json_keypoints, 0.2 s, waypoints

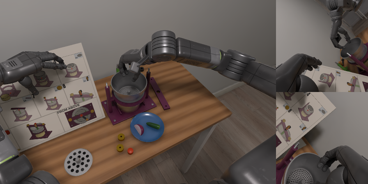R 535 69 179, 10 1 -99, 93 35 10, 28, tips 15 26 125, 24 69 126, 6 68 126, -10 42 63, -21 40 57. L 563 334 259, 32 -39 -87, -18 87 -45, 96, tips 15 12 123, 21 -106 124, 4 -106 125, -13 -107 122, -28 -104 102. Base. Camera 73 301 666, 57 -34 -75, -48 -87 2
{"right": {"points": [522.5, 67.6, 298.8, 512.4, 60.9, 177.0, 556.9, 77.4, 181.8], "thumb": [14.9, 25.8, 124.7], "index": [23.7, 68.5, 125.6], "middle": [6.3, 68.5, 125.9], "ring": [-10.0, 41.8, 63.0], "little": [-21.4, 39.6, 57.3]}, "left": {"points": [525.1, 380.0, 363.3, 552.9, 384.4, 233.0, 573.4, 283.0, 285.6], "thumb": [15.0, 12.0, 123.1], "index": [21.1, -105.6, 124.2], "middle": [4.0, -106.2, 125.3], "ring": [-12.6, -106.9, 121.5], "little": [-28.1, -104.4, 102.2]}, "base": [0.0, 0.0, 0.000]}

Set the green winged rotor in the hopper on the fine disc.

{"right": {"points": [543.1, 61.2, 318.3, 535.0, 54.8, 196.2, 580.9, 73.7, 202.4], "thumb": [14.9, 23.8, 124.7], "index": [23.7, 69.5, 125.6], "middle": [6.3, 68.6, 125.9], "ring": [-10.0, 41.2, 64.3], "little": [-21.3, 39.5, 58.7]}, "left": {"points": [525.2, 379.9, 363.1, 553.0, 384.5, 232.9, 573.5, 283.1, 285.3]}}
